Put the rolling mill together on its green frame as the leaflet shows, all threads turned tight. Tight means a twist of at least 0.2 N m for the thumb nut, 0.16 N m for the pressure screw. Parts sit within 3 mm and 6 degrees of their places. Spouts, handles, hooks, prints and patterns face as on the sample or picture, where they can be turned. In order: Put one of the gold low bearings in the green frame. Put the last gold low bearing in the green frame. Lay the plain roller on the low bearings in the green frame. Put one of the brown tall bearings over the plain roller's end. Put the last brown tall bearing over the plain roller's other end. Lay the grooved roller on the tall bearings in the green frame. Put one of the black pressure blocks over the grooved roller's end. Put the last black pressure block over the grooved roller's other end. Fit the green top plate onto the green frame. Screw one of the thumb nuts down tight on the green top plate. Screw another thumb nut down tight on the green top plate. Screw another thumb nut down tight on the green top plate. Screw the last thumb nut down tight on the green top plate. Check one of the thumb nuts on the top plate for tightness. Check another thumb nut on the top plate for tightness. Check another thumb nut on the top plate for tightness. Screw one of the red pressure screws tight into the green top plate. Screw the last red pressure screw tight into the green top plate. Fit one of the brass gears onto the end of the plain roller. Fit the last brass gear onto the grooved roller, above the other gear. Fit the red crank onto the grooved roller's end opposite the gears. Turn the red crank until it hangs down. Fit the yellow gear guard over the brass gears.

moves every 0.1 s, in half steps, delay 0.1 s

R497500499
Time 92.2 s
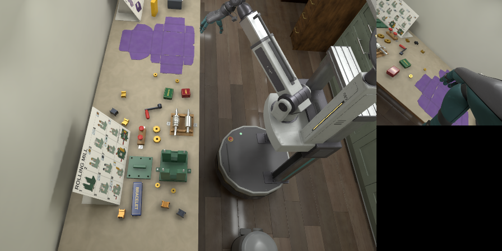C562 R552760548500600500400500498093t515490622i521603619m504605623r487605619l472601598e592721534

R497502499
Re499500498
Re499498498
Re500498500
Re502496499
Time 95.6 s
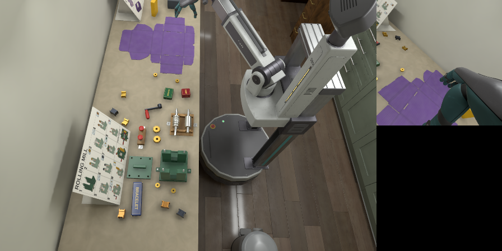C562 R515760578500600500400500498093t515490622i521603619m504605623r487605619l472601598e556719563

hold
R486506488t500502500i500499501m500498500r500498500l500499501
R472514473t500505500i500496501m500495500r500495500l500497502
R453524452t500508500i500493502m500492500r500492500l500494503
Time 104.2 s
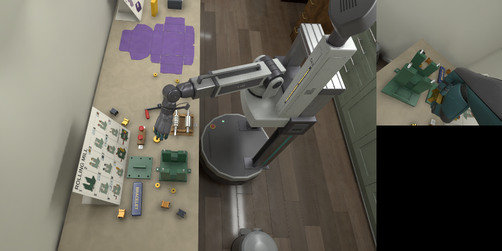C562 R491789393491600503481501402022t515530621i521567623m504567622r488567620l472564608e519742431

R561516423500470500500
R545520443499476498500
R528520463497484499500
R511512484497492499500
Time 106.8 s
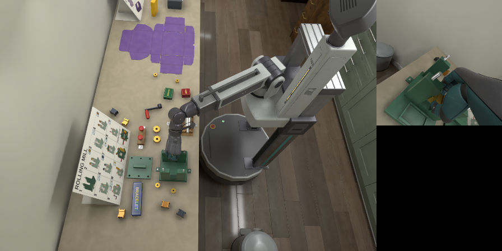C562 R502814378492600498499498400022t516530621i521567623m504567622r488566619l472564608e524762419

R499538503
R499522503
R499512503
hold
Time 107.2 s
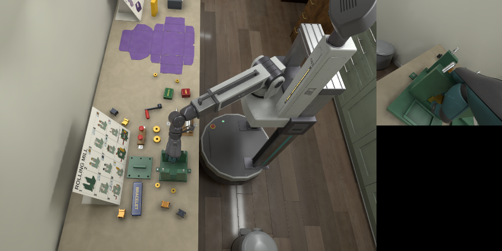C562 R502821378492600498499498400022t516530621i521567623m504567622r488566619l472564608e524769419

Ri499486496r500499500
hold
hold
Rt501509497i500493498m500497499r500499500
Rt501500500i501500500m501500500r500499500
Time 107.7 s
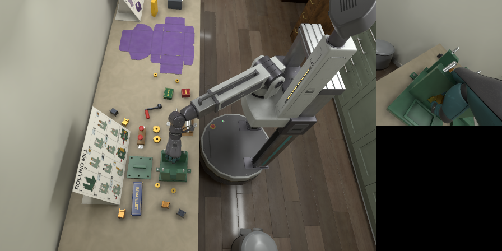C562 R502821378492600498499498400022t515530621i520567623m504567622r488567619l472564608e524769419

Rt500499500m500501500r500501500l500501500
R499496503i500501500
R499492503t500500499m500501500r500501500l500502500
R499484503t500499500i500501500m500502500r500502500l500502500
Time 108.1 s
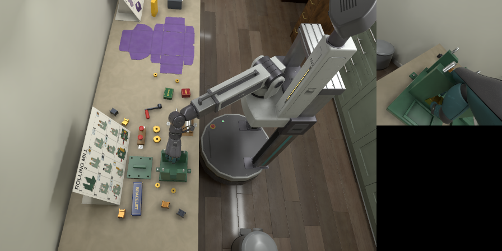C562 R502821378492600498499498400025t516528621i521568623m504568622r488568620l472565608e525769419

R498464501t500496500i500503500m500503500r500505500l500506500
R498444501t500496501l500508500
R499426503t500496501i500502500m500502500
R497416503i500501500
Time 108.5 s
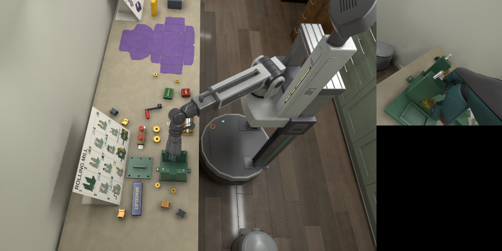C562 R502812378492600498499498400031t515525621i521571623m504571622r488572620l472573608e525763419

R495412504499502498500
R492416507499506498500t500498500i500503500m500502500r500502500l501502500
R482432514499514498500t500495500i500506500m500505500r500505500l501505499
R468448523500524500500i500505500
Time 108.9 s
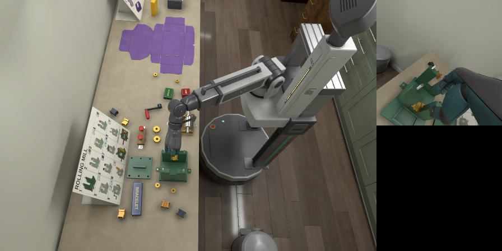C562 R501794379493600498496498400035t515522622i521573623m504573622r488574620l472575608e524748419

R452468535500532500500
R443482544500536500500
R439494545502536499500
R439500545502538499500
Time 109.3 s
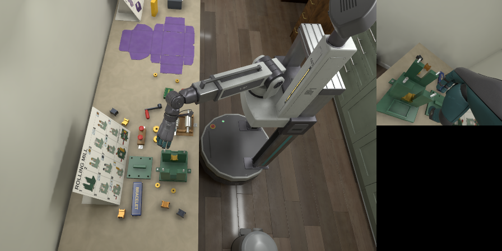C562 R492788386493600500472498404043t515519622i521577623m504577622r488577620l473579607e522742424

R439504545500538500500
R440508547501538502500
R439510545503538501500
R439512545502538499500
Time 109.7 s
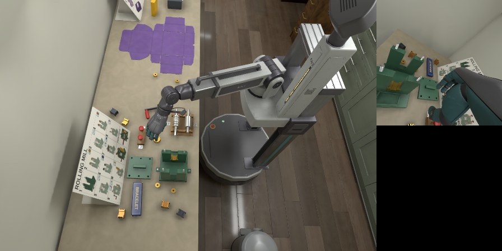C562 R479788396493600503447499415043t515519622i521577623m504577622r488578620l473579607e517742429

R439514545500536500500
R439516545501536502500
R439518545501538502500
R441520545503538501500
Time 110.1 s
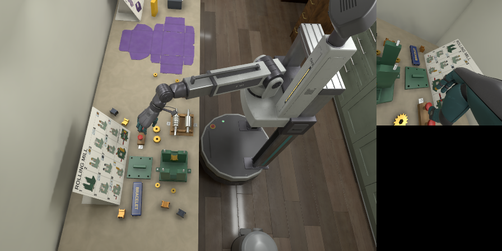C562 R467791405495600505426499433043t515519622i521577623m504577622r488578620l473579607e511744432

R441522545502538499500
R441524545500538500500
R443526544500538500500
R444530542503538501500
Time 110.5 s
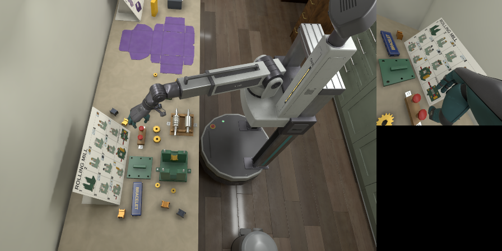C562 R455796414497600506410500456043t515519622i521577623m504577622r488578620l473579607e504748434

R442532542503538501500
R444534542502536499500
R446538541500536500500
R450542540500538500500
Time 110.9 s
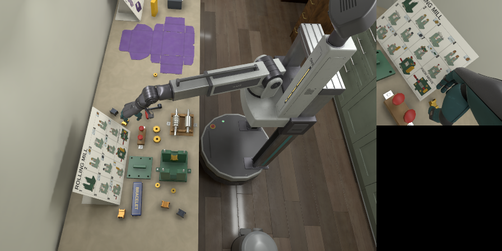C562 R443803423499600507402501481043t515519622i521577623m504577622r488578620l473579607e495753435

R451544537502538499500
R453548536502538499500
R456552533500538500500
R460556532500538500500
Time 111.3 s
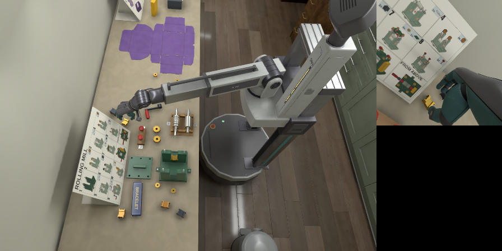C562 R433812431502600507400501510043t515519622i521577623m504577622r488578620l473579607e486760435

R467556528502536499500
R475556521502532499500
R483544514500524500500
R492532509500516500500
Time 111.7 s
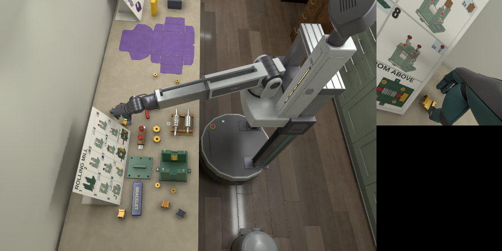C562 R427824436504600507406501534043t515519622i521577623m504577622r488578620l473579607e477770433

R497514505501508502500
R499504503
hold
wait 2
R501506502
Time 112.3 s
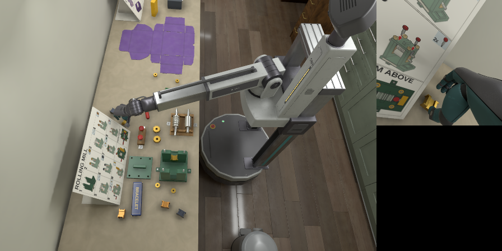C562 R426827436503600507408500539043t515519622i521577623m504577622r488578620l473579607e476774432

R501514502502500499500
R501526502
R501534502t500502500i500498500m500499500r500498500l500498500
R501534502t500504500i500495500m500496500r500496500l500496501
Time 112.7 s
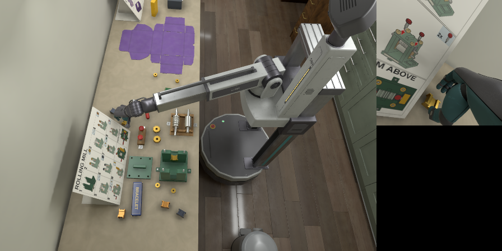C562 R427830436504600508408500539043t515519622i521577623m504577622r488578620l473579607e476777432

R501530502t500506499i500497500m500499500r500496500
R501522502t500501500i500501500r500499500
R499512503t500501500i500499500m500498500r500499500
Rt500506499i500496500m500498500
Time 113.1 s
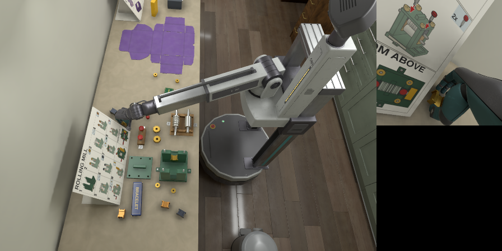C562 R427836436504600508408500539037t515523621i521574623m504575622r488574620l473575608e476783432

Rt500500501i500500501m500500501
Rt500500501i500498500m500498500r500498500l500498500
Rt500497501i500496500m500495500r500494500l500495500
Ri500491500l500495500
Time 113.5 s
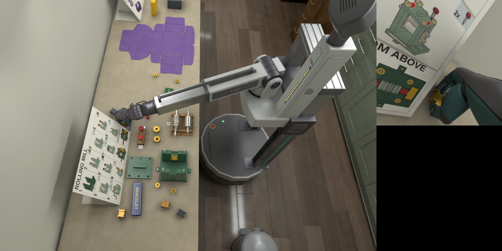C562 R427837436503600508408500539034t515524622i521573623m504574623r488573620l473575608e476783432

Rt500499500i500494500m500495500r500494500l500494500
Ri500494499m500495500r500494500l500494500
Ri500498500m500495500r500494500l500495500
Rm500495500r500494500l500495500
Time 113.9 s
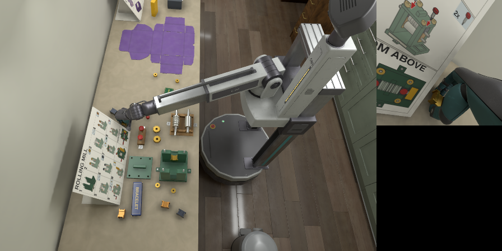C562 R427837436503600508408500539028t515523622i521565623m504567623r488565620l473567608e476783432

Rm500495500r500494500l500496500
Rm500495500r500500499l500496500
Rm500495500l500496500
Rt500510498i500495499m500499499r500498499
